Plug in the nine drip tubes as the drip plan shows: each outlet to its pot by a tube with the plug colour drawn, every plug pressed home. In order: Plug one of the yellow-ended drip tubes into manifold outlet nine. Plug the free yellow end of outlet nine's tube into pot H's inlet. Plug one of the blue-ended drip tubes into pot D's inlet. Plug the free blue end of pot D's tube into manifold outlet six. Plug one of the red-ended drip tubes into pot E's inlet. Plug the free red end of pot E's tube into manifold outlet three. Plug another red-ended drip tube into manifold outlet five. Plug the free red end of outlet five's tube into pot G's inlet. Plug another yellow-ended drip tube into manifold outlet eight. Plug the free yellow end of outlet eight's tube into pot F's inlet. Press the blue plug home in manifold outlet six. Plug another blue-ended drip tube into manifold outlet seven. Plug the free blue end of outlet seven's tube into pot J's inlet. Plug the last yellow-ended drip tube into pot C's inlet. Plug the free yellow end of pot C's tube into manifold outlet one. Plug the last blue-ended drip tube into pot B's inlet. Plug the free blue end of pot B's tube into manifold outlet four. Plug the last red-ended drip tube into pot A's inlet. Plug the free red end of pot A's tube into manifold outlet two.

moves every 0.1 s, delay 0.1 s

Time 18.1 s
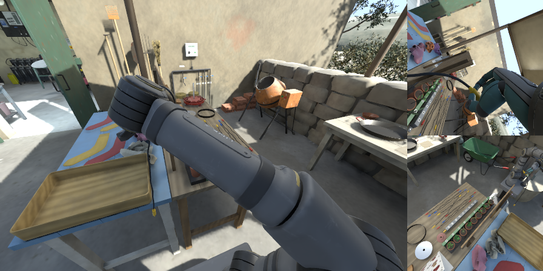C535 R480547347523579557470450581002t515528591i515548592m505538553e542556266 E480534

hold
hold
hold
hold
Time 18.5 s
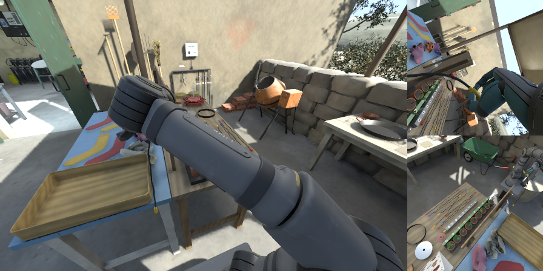C535 R480547347523579557470450581002t515528591i515548592m505538553e542556266 E480534

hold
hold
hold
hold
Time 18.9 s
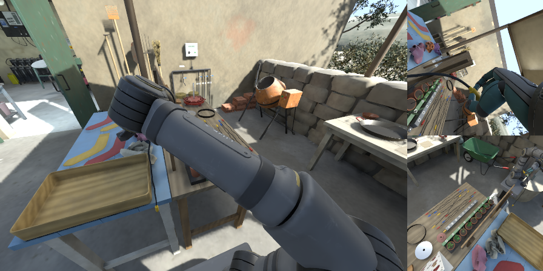C535 R480547347523579557470450581002t515528591i515548592m505538553e542556266 E480534

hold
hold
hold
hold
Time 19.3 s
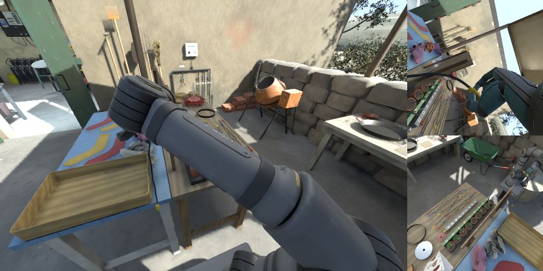C535 R480547347523579557470450581002t515528591i515548592m505538553e542556266 E480534

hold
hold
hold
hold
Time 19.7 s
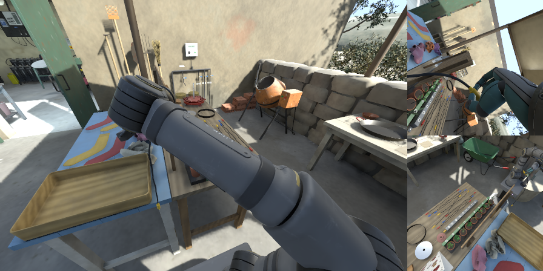C535 R480547347523579557470450581002t515528591i515548592m505538553e542556266 E480534

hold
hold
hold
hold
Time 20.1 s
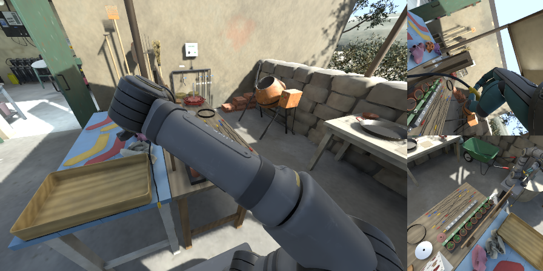C535 R480547347523579557470450581002t515528591i515548592m505538553e542556266 E480534

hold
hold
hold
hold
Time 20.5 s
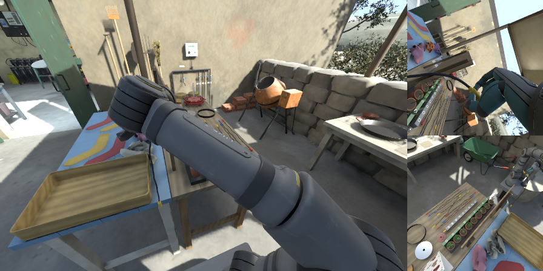C535 R480547347523579557470450581002t515528591i515548592m505538553e542556266 E480534

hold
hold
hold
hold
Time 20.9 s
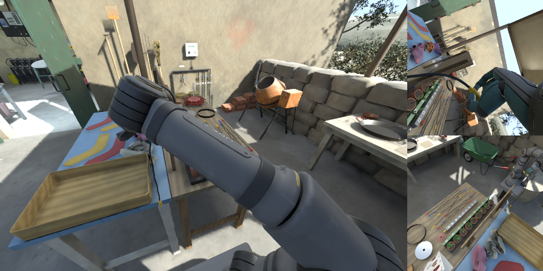C535 R480547347523579557470450581002t515528591i515548592m505538553e542556266 E480534

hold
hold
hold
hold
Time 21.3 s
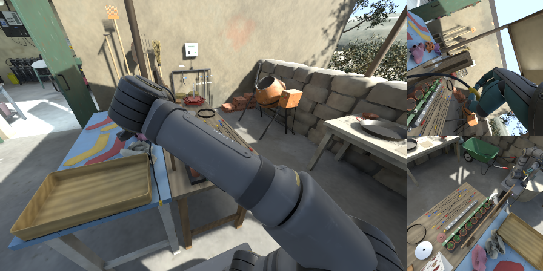C535 R480547347523579557470450581002t515528591i515548592m505538553e542556266 E480534

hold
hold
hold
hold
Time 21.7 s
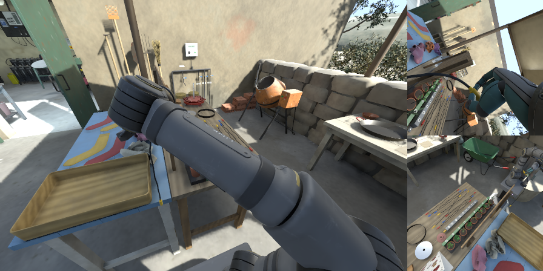C535 R480547347523579557470450581002t515528591i515548592m505538553e542556266 E480534

B500499500
B499495503
B497489507
B496484510
B495478514
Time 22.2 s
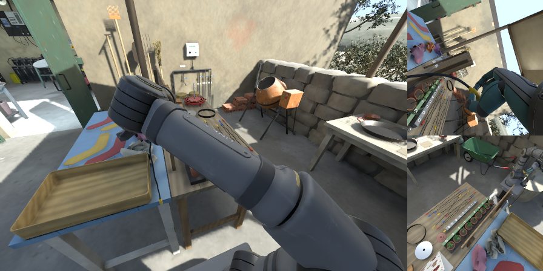C535 R481547347523579557470450581002t515528591i515548592m505538553e544556266 E480534

B494473517
B493468521
Rt501507497i502492495 B492463524
B491458527
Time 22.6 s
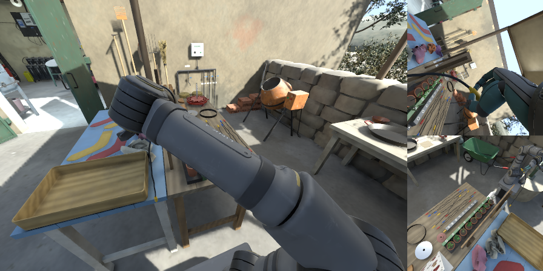C535 R481543345523579557470450581002t515528591i515548592m505538553e544552264 E480534

B490453529
B489449532
B489445535
B488441537
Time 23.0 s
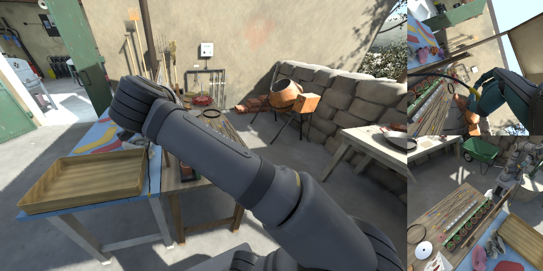C534 R478545350522579558468450580002t515528591i517548591m505538553e542554270 E480534

B488437539
B487435542
B487432544
B486430545
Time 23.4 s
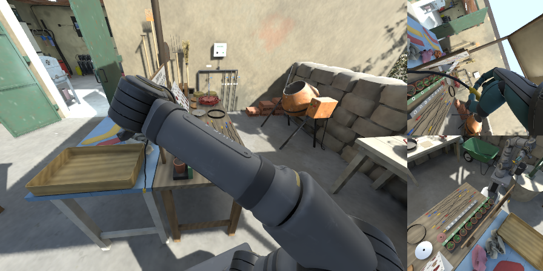C535 R484546343523579557470450581002t515528591i517548591m505538553e545555262 E480534

B486428545
B485426546
B485425547
B485425548
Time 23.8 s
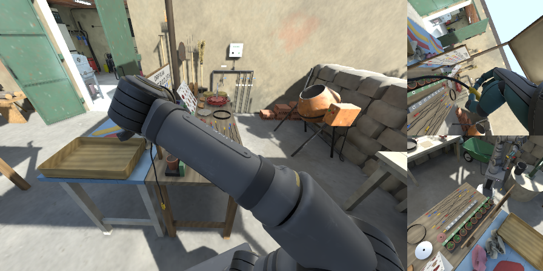C534 R481543345522579557469450581002t515528591i517548591m505538553e545552264 E480534

B486424548
B486424548
B486425548
B486426547
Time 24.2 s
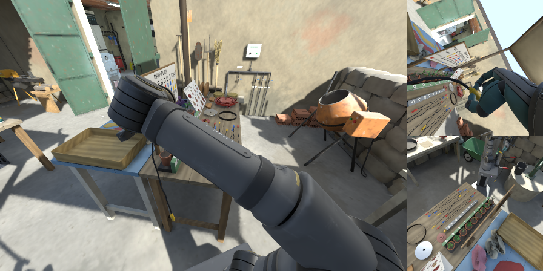C535 R482544342522579557469450581002t515528591i517548591m505538553e545552262 E480534

B486427546
B486429545
B486432544
B487434542
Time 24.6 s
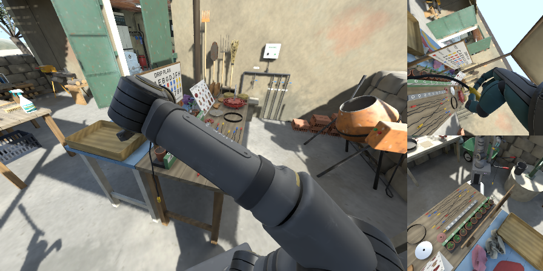C535 R481543343523579557470450581002t515528591i517548591m505538553e543552262 E480534

B487437540
B488440538
B489444535
B489448533
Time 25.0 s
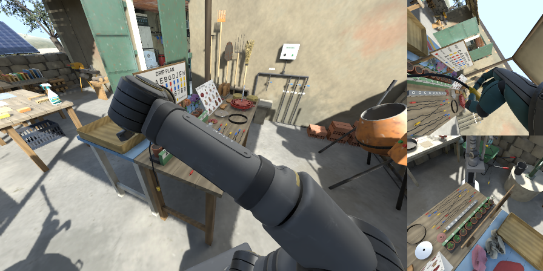C534 R482542349523579557471450581002t515528591i517548591m505538553e543551268 E480534

B490452531
B491456528
Rt502508497i500493496 B492461524
B492466521
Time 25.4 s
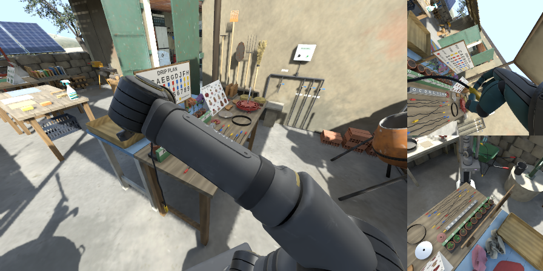C534 R480543346522579557470450581002t515528591i517548591m505538553e542552265 E480534

B493472518
B495477515
B496482512
B497487508
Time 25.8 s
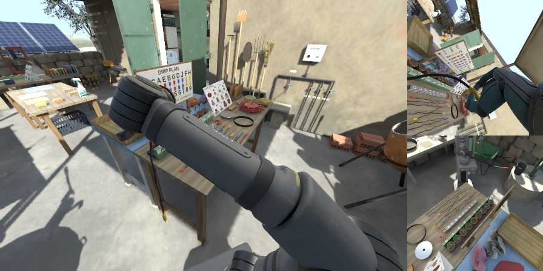C534 R480544343523579557470450581002t516527591i515548591m505538553e542553262 E480534

B498493504
B500497502
B502495503
B504489506
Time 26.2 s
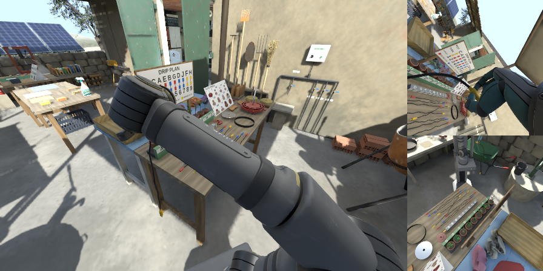C534 R476550344523579557470450581002t516527591i515548591m505538553e538559263 E480534

B506482510
B508475513
B510469517
B512464520
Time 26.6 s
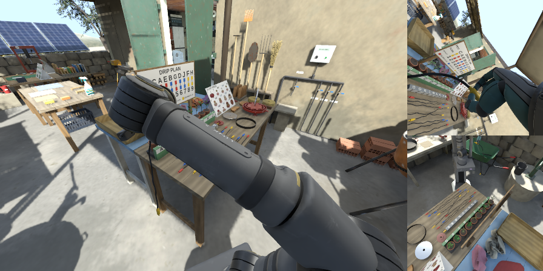C534 R481544345523579557470450581002t516527591i515548591m505538553e543553264 E480534

B515458523
B517453526
B518448528
B519444530
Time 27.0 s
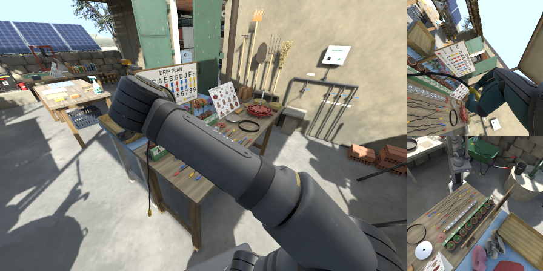C534 R478546345523579557470450581002t516527591i515548591m505538553e541554264 E480534

B521440533
B523437535
B524434536
B524431537
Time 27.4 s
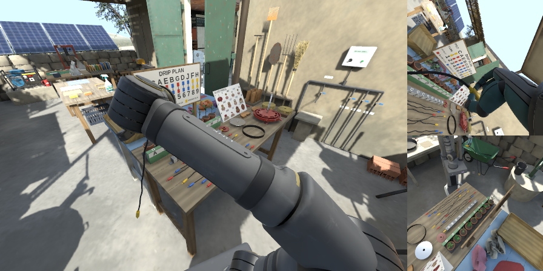C534 R479542352522579557469450581002t516527591i515548591m505538553e542551271 E480534

B524430539
B525429539
B526429539
B526429539
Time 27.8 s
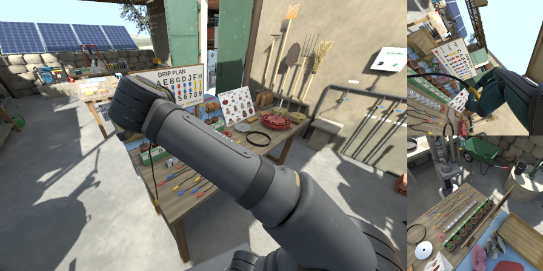C534 R479544346522579557469450581002t516527591i515548591m505538553e542553266 E480534

B525430539
Rt501508496i501494497 B524432538
B524434536
B523436535
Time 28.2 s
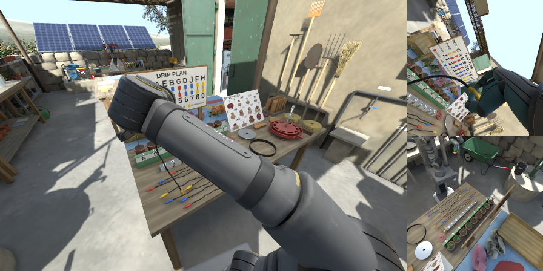C535 R482543347522579557469450581003t516527591i515548591m505538553e545552267 E480534

B521439533
B520443531
B518447529
B517452527
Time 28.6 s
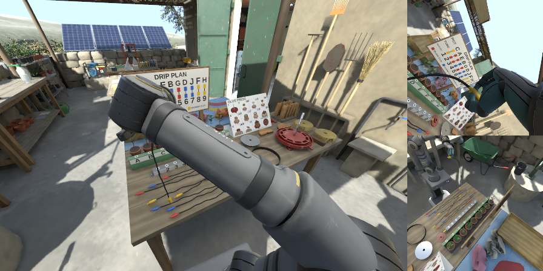C534 R480544345523579557470450581002t516528591i515548591m505538553e542553264 E480534

B515457524
B513462520
B510468517
B508474514
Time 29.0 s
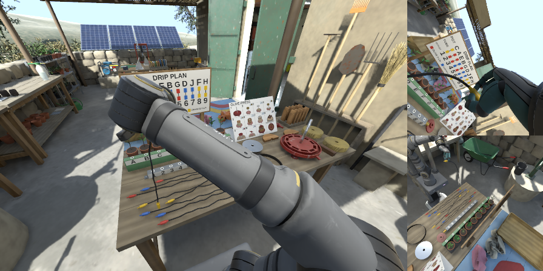C535 R480546345522579557469450581002t516528591i515548591m505538553e543554264 E480534

B507481511
B505487507
B502494504
hold
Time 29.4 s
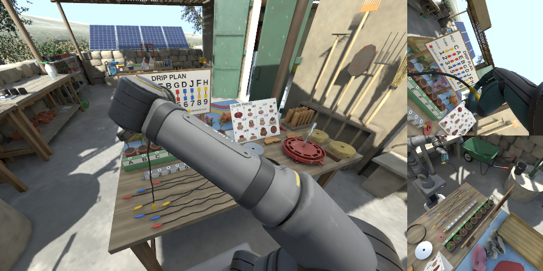C535 R477546343523579557470450581002t516528591i515548591m505538553e539555261 E480534

hold
hold
hold
hold
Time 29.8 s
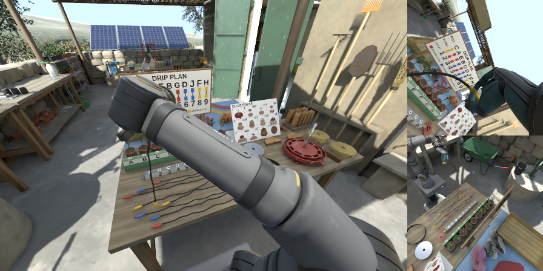C535 R477546343523579557471450581002t516528591i515548591m505538553e539555261 E480534

hold
hold
hold
hold
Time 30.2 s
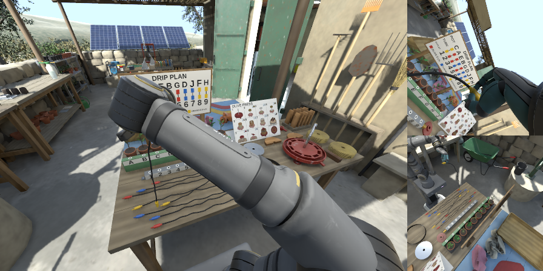C535 R477546343523579557471450581002t516528591i515548591m505538553e539555261 E480534

hold
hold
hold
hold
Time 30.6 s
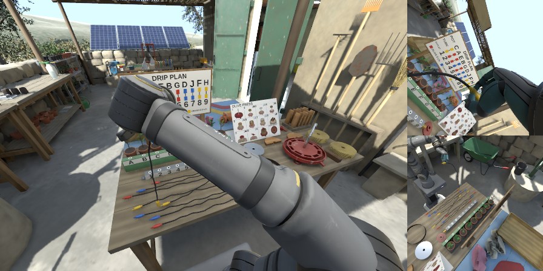C535 R477546343523579557471450581002t516528591i515548591m505538553e539555261 E480534

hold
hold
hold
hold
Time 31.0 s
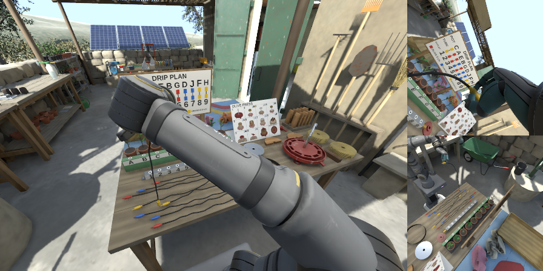C535 R477546343523579557471450581002t516528591i515548591m505538553e539555261 E480534

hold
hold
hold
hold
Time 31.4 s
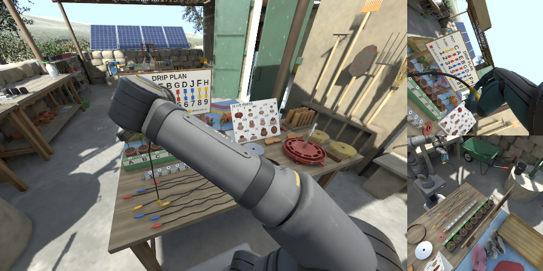C535 R477546343523579557471450581002t516528591i515548591m505538553e539555261 E480534

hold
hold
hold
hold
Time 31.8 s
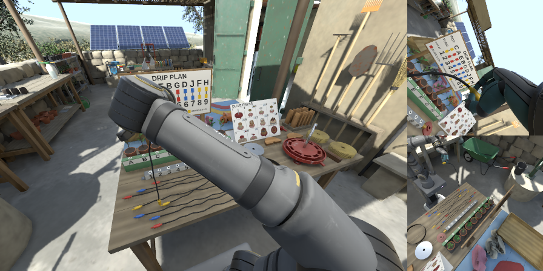C535 R477546343523579557471450581002t516528591i515548591m505538553e539555261 E480534

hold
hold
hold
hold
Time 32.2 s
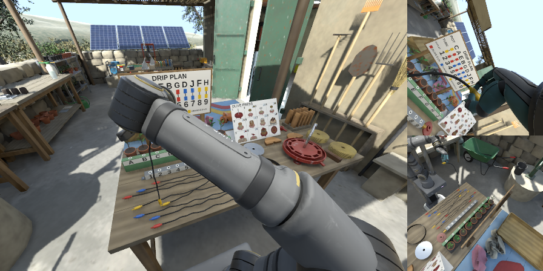C535 R477546343523579557471450581002t516528591i515548591m505538553e539555261 E480534

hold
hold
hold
R500501506500501500500
R500503511499502500500
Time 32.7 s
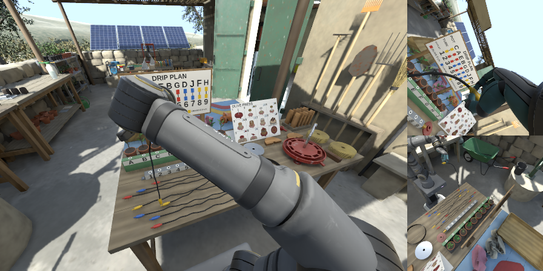C535 R477546343523579557471450581002t516528591i515548591m505538553e539555261 E480534

R499506521498504499500
R498509530498506499500
R497511537497508498500
R497513540497509498500t500508496
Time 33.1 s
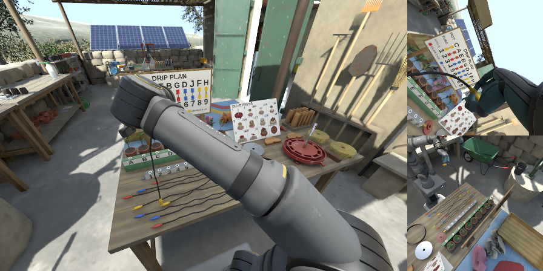C535 R477548348526580555473451583002t516528591i515548591m505538553e535554263 E480534

R500516539497508499500
R503519536497507499500
R507521532496506500500
R509524529496506501500
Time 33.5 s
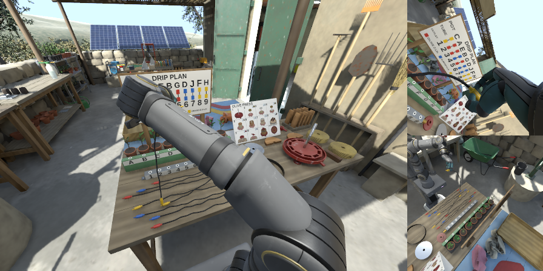C535 R477553359532581550480455587002t515528590i515548591m505538553e527553268 E480534

R513527527495505504500
R519531525495505508500
R526535524494505514500
R533539522494505519500
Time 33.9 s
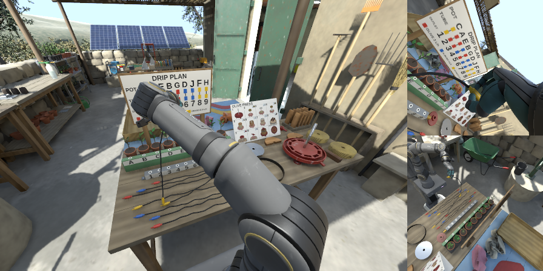C535 R480561368532584543487459590002t515528590i515548591m505538553e525554271 E480534

R537542521494506523500
R540544521494507526500t501510495i502492496
R541545521495509527500t501512494i502491495
R541545521495511529500t501513493i502489494
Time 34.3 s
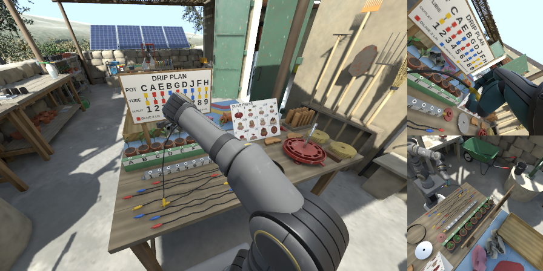C535 R490574374515592536501463593002t515528590i516548591m505538553e529554269 E480534

R539545520496512529500t502512494i501490495
R536545521497513530500t502512494i501489494
R533545521499514530500t502510495i500490495
R530545522500515530500i500491495m500500499
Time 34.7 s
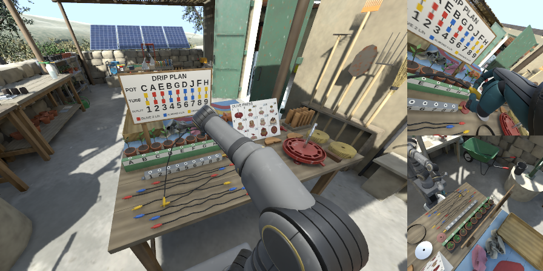C535 R501588380490594531522471593001t514529590i517548591m505538553e531554268 E480534

R529546522501517530500t502507497i501493497
R529548522502518529500t502508496i502492496
R530550522503520529500t501507497i501493497
R529551523504521529500i501493496
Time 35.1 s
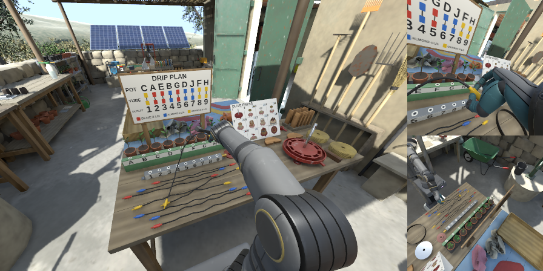C535 R509602387466587535545482587002t515528590i515548592m505538552e529554271 E480534

R525552524506521529500t501509496i501491495
R522553526508522528500t502511495i502490494m500500501
R517554528511522527500t502512494i502488493e481512547
R512556530514522526500t502514493i503487492e480518554
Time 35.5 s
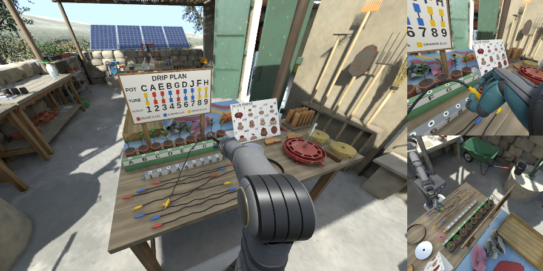C535 R516618395450572549567496574002t515528590i515548592m505538552e524555280 E480534

R509557531517522524500t502515492i503486491
R506557533519520520500t503516491i502485489
R504552536519516515500i503485490
R502546539519512510500
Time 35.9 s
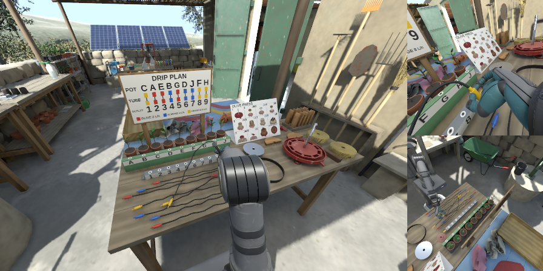C535 R519634405448548570582505557001t514529590i515548591m505538553e517561297 E480534

R501539542518508507500
R500533541516506504500
R500525535513504502500
R499518526510502501500
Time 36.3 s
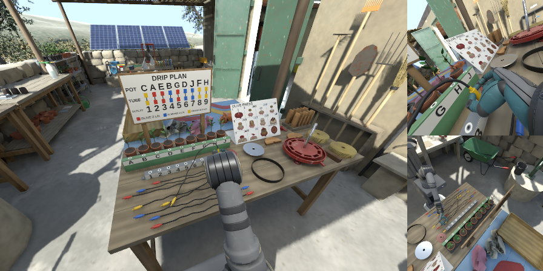C535 R520647418453529583587504548001t515529590i515548591m505538553e511576315 E480534

R499510516
Rt503514493i503487492
Rt502509496i502491495m500500499
R499500501t502506498i501493497
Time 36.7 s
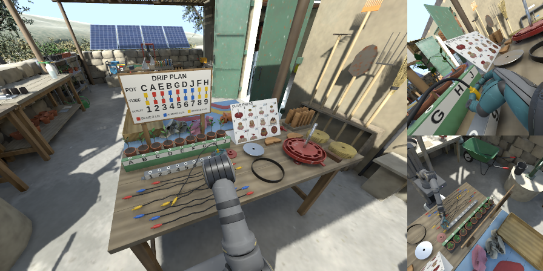C535 R520651424454521586588500547001t515529590i515548591m505538553e510585321 E480534

hold
Ri501493496
Rt501508497
hold
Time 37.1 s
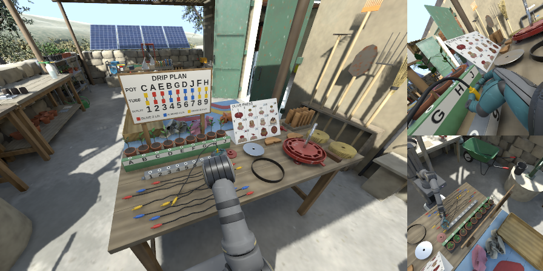C535 R520651425454521586588500547002t516528591i515548592m505538552e510585321 E480534

hold
hold
hold
hold
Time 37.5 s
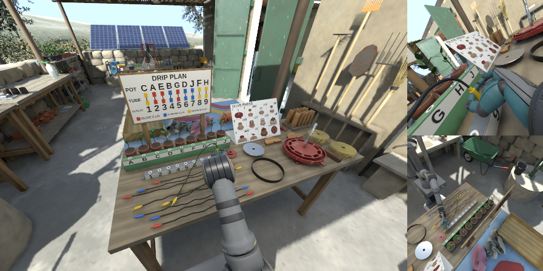C535 R520651425454521586588500547002t515528591i516548592m505538552e510585321 E480534

hold
R501501499501500503500
R501504498504500507500
R501506498505500509500
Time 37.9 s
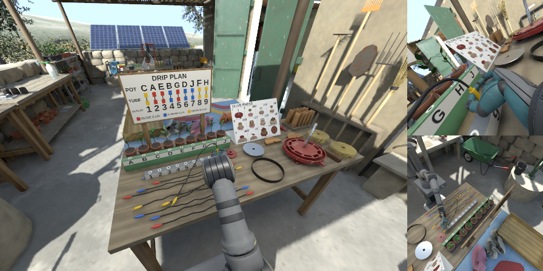C535 R520651425454520586588501547002t515528591i516548592m505538552e510585321 E480534

R501508499505500508500
R500507500
R500508500
R500508500
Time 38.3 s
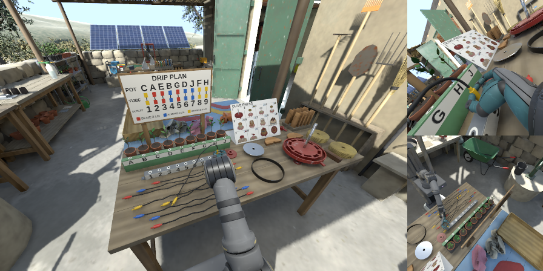C535 R520653424453512587588505547002t515528591i516548592m505538552e511587323 E480534

R501508500500500501500
R501507500
hold
R500503500t502510495i501492495m500500501
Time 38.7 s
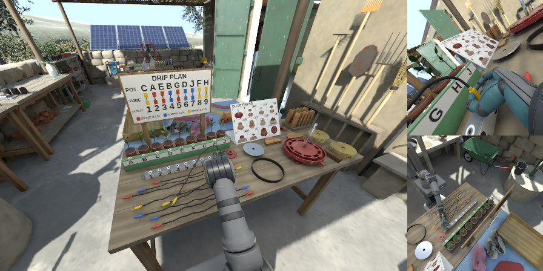C535 R520655424453511587588506547002t516528591i516548591m505538552e511589324 E480534

Rt502511494i502490494
Rt502513493i502489493
Rt502514493i502487492
Rt501510496i499490495m500500499
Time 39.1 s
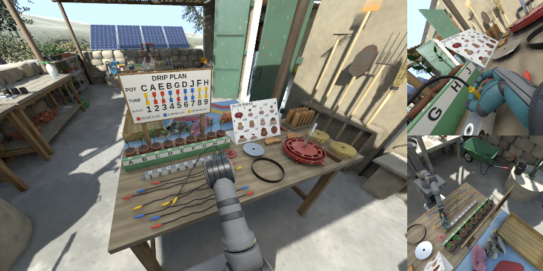C535 R520656424452511587588506547002t516528590i518548591m505538553e511589324 E480534

Rt500507497i499493496
Rt501509496i501492495
Rt501511495i502490494
R499501500t502512494i503489493m500500501
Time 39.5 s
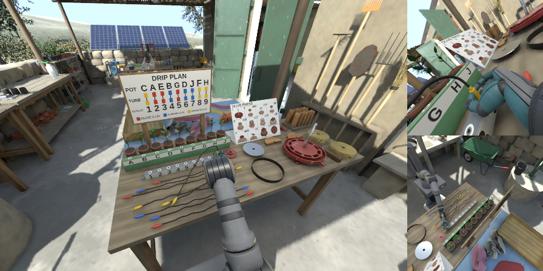C535 R520656424453511587588506547002t516528590i515548591m505538552e511589324 E480534

R499503500t502514493i503487492
R499505500t502515492i503486491
R499507500t502516491
R499509500
R500510500
